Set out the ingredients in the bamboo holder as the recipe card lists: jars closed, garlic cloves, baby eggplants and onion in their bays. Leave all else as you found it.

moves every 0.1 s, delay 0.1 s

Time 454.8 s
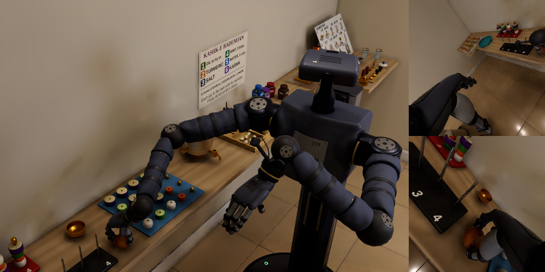C533 R430793533503600508407500538051t515511625i524577626m506577626r490541566l479539560e476721594 L532708473500600500585500552096t515512623i521394624m504394625r487393622l472396602e615704459

Rt501512499i499495499m500495498l501500497
Rm500495499r500500497
Rt500512499i499493500m500493499r500500497l501500497
hold
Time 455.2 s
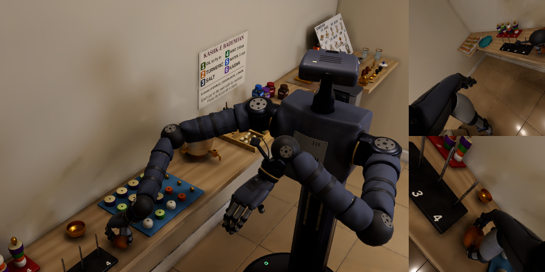C533 R430793533503600508407500538049t515513624i523577625m506577625r490540563l479539557e476721594 L532708473500600500585500552096t515512623i521394624m504394625r487393622l472396602e615704459

Rr500500497l500500498
Rr500500497l500500498
R500498500
R501490501r499501498l500501498
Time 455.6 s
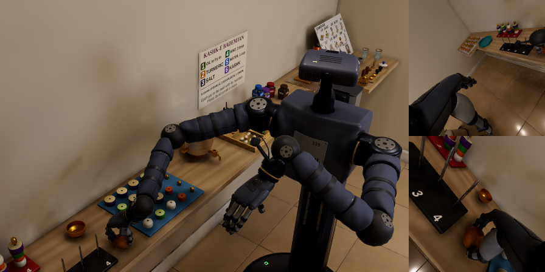C533 R430793533503600508407500538048t515513624i523576626m506576625r491540559l479539554e476721594 L532708473500600500585500552096t515512623i521394624m504394625r487393622l472396602e615704459

R502481503
R507474511
R512471520t501512499r500501498l500501499
R517470528
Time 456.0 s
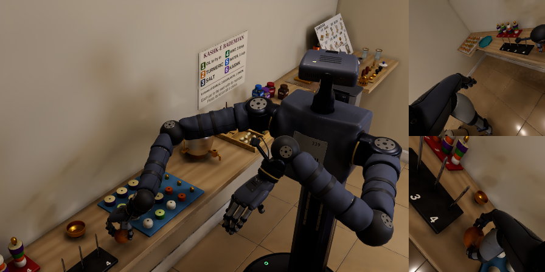C533 R432786535503600508407500538048t515513624i524576626m506576625r490541558l479540552e475718598 L531708473500600500585500552096t515512623i521394624m504394625r487393622l472396602e615704459

R520469532
R522470535r500502499l500501499
R522470535
R522470535
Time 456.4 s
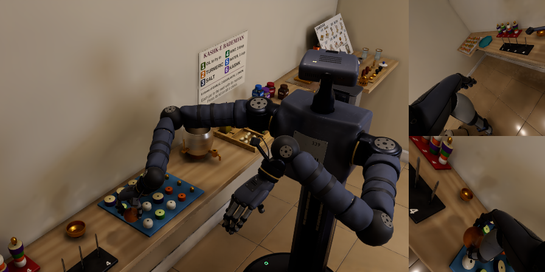C533 R440772549503600508407499538048t515513624i523576626m506576625r490542556l478541551e474711615 L532708473500600500585500552096t515512623i521394624m504394625r487393622l472396602e615704459

R522470535
R520472532
R518475529
R514480522
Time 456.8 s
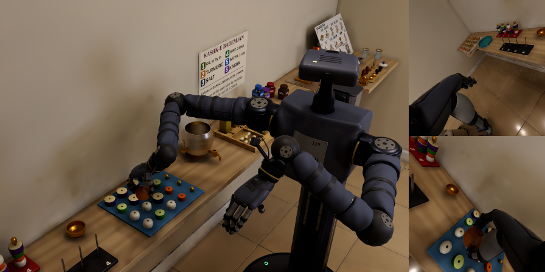C533 R449760564503600508407499538048t515513624i523576626m506576625r490543556l478542551e478706632 L532708473500600500585500552096t515512623i521394624m504394625r487393622l472396602e615704459

R510486515
R505493508
hold
hold
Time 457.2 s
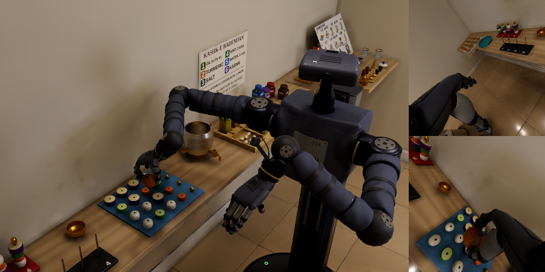C533 R454753572503600508407500538048t515513624i523576626m506576625r490543556l478542551e481703639 L532708473500600500585500552096t515512623i521394624m504394625r487393622l472396602e615704459

hold
hold
B498500500
B493500500
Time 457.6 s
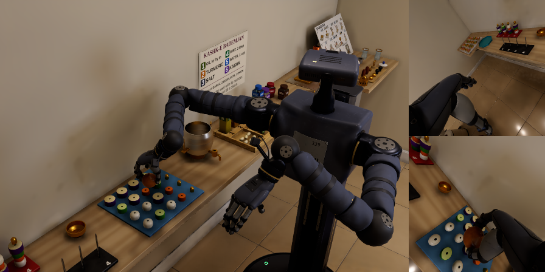C533 R454753572503600508407500538048t515513624i524576626m506576625r490543556l478542551e481704639 L532708473500600500585500552096t515512623i521394624m504394625r487393622l472396602e615704459

B488500500
B484500500
B480500500
B475500500
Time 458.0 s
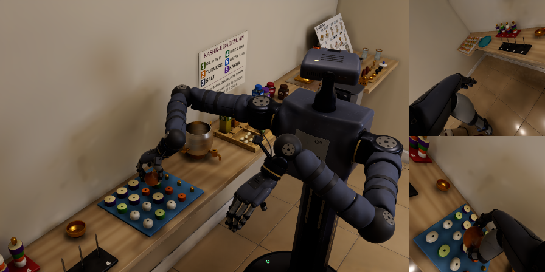C533 R456753575503600508407500538048t515513624i524576626m506576625r490543556l478542551e483704643 L534708476500600500585500552096t515512623i521394624m504394625r487393622l472396602e618704463

B470500500
B466500499
B462500499
B458500500
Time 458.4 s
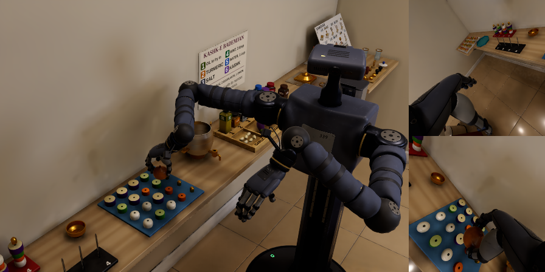C533 R464754585503600508407500538048t515513624i524576626m506576625r490543556l478542551e491704653 L542709487500600500586500552096t515512623i521394624m504394625r487393622l472396602e625704473

B454500500
B451500500
B448500499
B444500499
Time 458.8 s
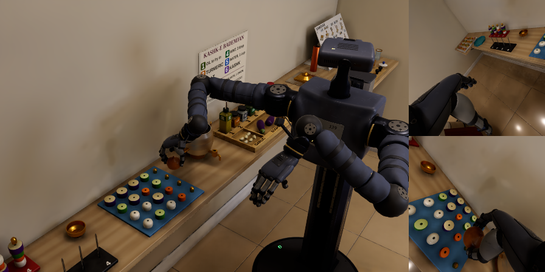C533 R476753602503600508407500538048t515513624i523576626m506576625r490543556l478542551e503704669 L554708503500600500586500552096t515512623i521394624m504394625r487393622l472396602e637704489

B441500499
B439500500
B436500500
B434500500
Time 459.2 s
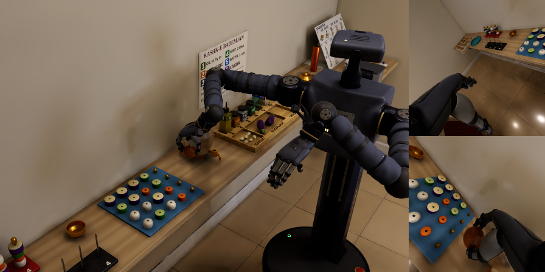C533 R492753623503600508408500538048t515513624i523576626m506576625r490543556l478542551e519704690 L569708524500600500586500552096t515512623i521394624m504394625r487393622l472396602e653704510

B432500499
B430500499
B429500499
B428500500
